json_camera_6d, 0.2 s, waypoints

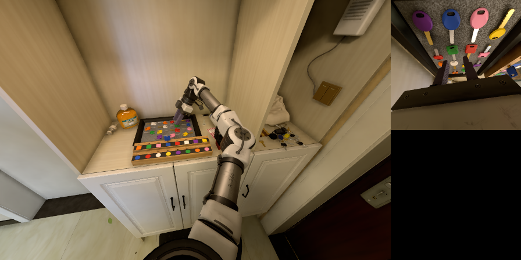R -107 -54 731, -51 75 42, 34 62 -70, 34. Base. Head -12 38. Camera 456, 0 -79 -61
{"arm": {"position": [-0.107, -0.054, 0.731], "rotation": [0.788, 0.220, 0.575, 0.340, 0.623, -0.704], "gripper": 0.034}, "base": [0.000, 0.000, 0.000], "head": [-0.212, 0.662]}

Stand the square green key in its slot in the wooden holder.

{"arm": {"position": [-0.107, -0.054, 0.737], "rotation": [0.788, 0.309, 0.533, 0.273, 0.600, -0.752], "gripper": 0.034}, "base": [0.000, 0.000, 0.000], "head": [-0.213, 0.662]}
